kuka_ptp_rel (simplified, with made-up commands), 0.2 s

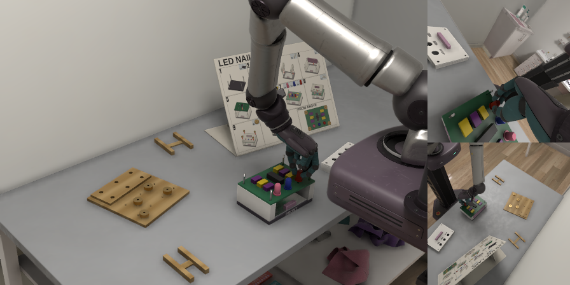R joints -22 63 -31 102 13 54 140, 385 -86 104, 0 0 -100, -89 -46 0, 7, tips 15 37 125, 25 58 126, 6 60 125, -10 43 56, -22 42 51. Torso joints 814. Base. Camera -356 961 891, 62 -61 -49, -69 -73 3

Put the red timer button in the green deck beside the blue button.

PTP_REL {A1 0.12, A2 0.68, A3 0.22, A4 -0.45, A5 0.23, A6 -0.22, A7 0.08}
GRIP(0.0)
